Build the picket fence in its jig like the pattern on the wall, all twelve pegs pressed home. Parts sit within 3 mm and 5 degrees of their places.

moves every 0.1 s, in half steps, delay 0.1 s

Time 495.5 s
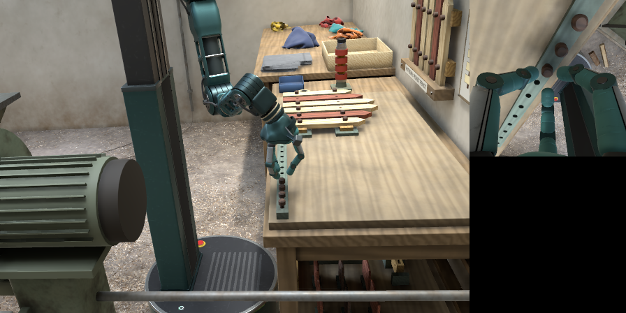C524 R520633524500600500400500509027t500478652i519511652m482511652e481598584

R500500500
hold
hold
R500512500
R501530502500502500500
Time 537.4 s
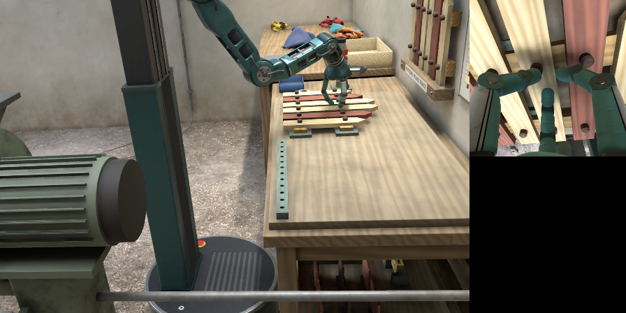C524 R586634660501600501429502430025t500481650i519511652m481511652e513589623

Rt500492505
Rt500490505
Rt500489506
R494524496t500488506
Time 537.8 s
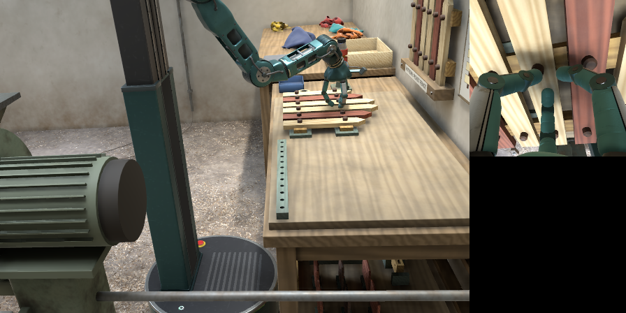C524 R587634660503600502429504430024t500483650i519511652m481511653e513589623

R494506496t500487506
R496486495t500487506
R500470500t500489504
R500454500t500496501i502501501m498501500
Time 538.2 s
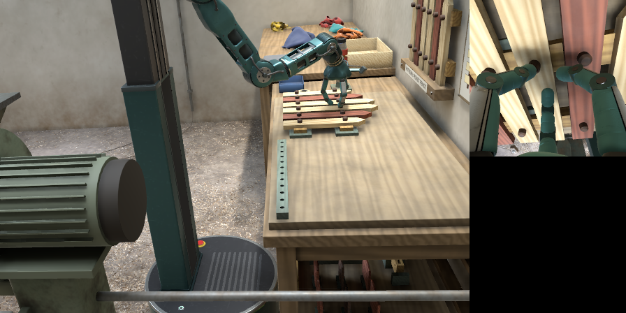C524 R586632659501600501429501430031t500472655i519511652m481511653e513589623

R483434495t500498497i507504500m494504499
R465418487i508504500m493504500
R441420479t500499498
R421432472t500500499
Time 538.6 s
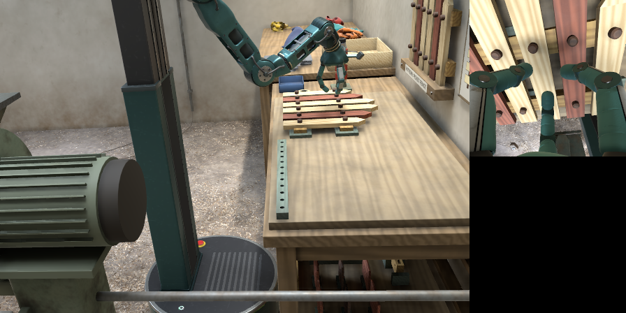C524 R581617658501600501429501430042t500469653i525514652m475514652e513589623

R426448474
R444464480
R471482490
R490496497
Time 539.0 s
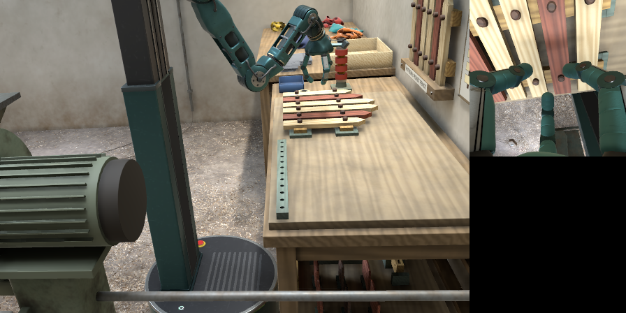C524 R567607653501600501429501430044t500469652i527515652m474515653e508592621

hold
hold
hold
hold
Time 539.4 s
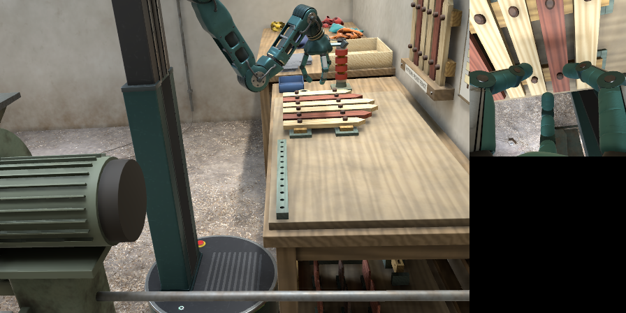C524 R567607653500600500429500430044t500469652i527515652m474515653e508592621

hold
hold
hold
hold
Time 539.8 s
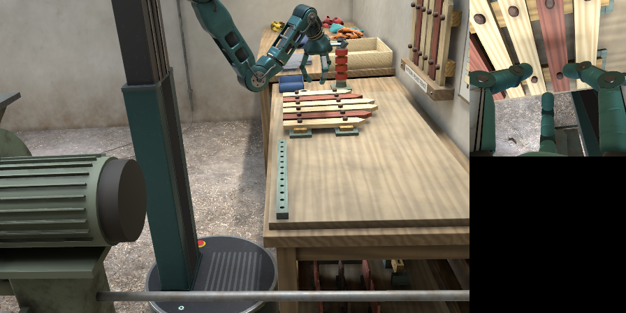C524 R567607653500600500429500430044t500469652i527515652m474515653e508592621

hold
hold
hold
hold
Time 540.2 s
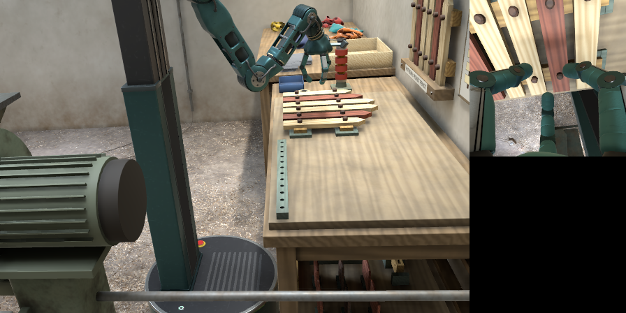C524 R567607653500600500429500430044t500469652i527515652m474515653e508592621

done
